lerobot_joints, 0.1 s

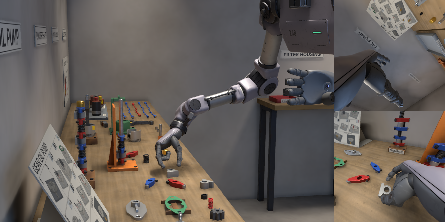R joints -20 36 100 63 -41 8, 375 -354 41, -1 54 -84, 99 -9 -7, 26, tips 15 18 124, 23 75 126, 5 43 75, -11 40 66, -27 38 60. L joints -50 15 138 -90 -35 3, 294 366 373, 49 86 12, -87 49 6, 96, tips 15 12 123, 26 -105 124, 5 -106 125, -16 -106 122, -40 -102 103. Torso joints 589. Base. Camera 912 1210 504, -31 -94 -16, -95 32 0
{"right_j1.pos": -19.7, "right_j2.pos": 35.6, "right_j3.pos": 100.4, "right_j4.pos": 62.5, "right_j5.pos": -41.4, "right_j6.pos": 8.2, "right_grip.pos": 27, "right_thumb_x.pos": 15.0, "right_thumb_y.pos": 17.8, "right_thumb_z.pos": 124.4, "right_index_x.pos": 23.0, "right_index_y.pos": 74.6, "right_index_z.pos": 125.8, "right_middle_x.pos": 5.0, "right_middle_y.pos": 43.4, "right_middle_z.pos": 74.5, "right_ring_x.pos": -11.3, "right_ring_y.pos": 40.1, "right_ring_z.pos": 65.8, "right_little_x.pos": -27.1, "right_little_y.pos": 37.9, "right_little_z.pos": 59.6, "left_j1.pos": -50.1, "left_j2.pos": 15.0, "left_j3.pos": 138.1, "left_j4.pos": -90.4, "left_j5.pos": -35.2, "left_j6.pos": 2.7, "left_grip.pos": 100, "left_thumb_x.pos": 15.0, "left_thumb_y.pos": 12.0, "left_thumb_z.pos": 123.1, "left_index_x.pos": 25.9, "left_index_y.pos": -105.4, "left_index_z.pos": 124.4, "left_middle_x.pos": 5.0, "left_middle_y.pos": -106.2, "left_middle_z.pos": 125.3, "left_ring_x.pos": -16.1, "left_ring_y.pos": -106.4, "left_ring_z.pos": 121.7, "left_little_x.pos": -39.7, "left_little_y.pos": -102.0, "left_little_z.pos": 103.2, "t1.pos": 588.9, "forward.pos": 0.0, "left.pos": 0.0, "turn_left.pos": 0.0}

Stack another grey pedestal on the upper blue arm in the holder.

{"right_j1.pos": -18.2, "right_j2.pos": 33.6, "right_j3.pos": 97.1, "right_j4.pos": 63.3, "right_j5.pos": -41.4, "right_j6.pos": 4.6, "right_grip.pos": 27, "right_thumb_x.pos": 14.8, "right_thumb_y.pos": 17.6, "right_thumb_z.pos": 124.3, "right_index_x.pos": 23.1, "right_index_y.pos": 74.8, "right_index_z.pos": 125.8, "right_middle_x.pos": 5.0, "right_middle_y.pos": 44.1, "right_middle_z.pos": 74.0, "right_ring_x.pos": -11.3, "right_ring_y.pos": 40.1, "right_ring_z.pos": 65.6, "right_little_x.pos": -26.9, "right_little_y.pos": 38.0, "right_little_z.pos": 59.1, "left_j1.pos": -50.2, "left_j2.pos": 15.1, "left_j3.pos": 138.1, "left_j4.pos": -90.4, "left_j5.pos": -35.2, "left_j6.pos": 2.8, "left_grip.pos": 100, "left_thumb_x.pos": 15.0, "left_thumb_y.pos": 12.0, "left_thumb_z.pos": 123.1, "left_index_x.pos": 25.9, "left_index_y.pos": -105.4, "left_index_z.pos": 124.4, "left_middle_x.pos": 5.0, "left_middle_y.pos": -106.2, "left_middle_z.pos": 125.3, "left_ring_x.pos": -16.1, "left_ring_y.pos": -106.4, "left_ring_z.pos": 121.7, "left_little_x.pos": -39.7, "left_little_y.pos": -102.0, "left_little_z.pos": 103.2, "t1.pos": 588.9, "forward.pos": 0.0, "left.pos": 0.0, "turn_left.pos": 0.0}
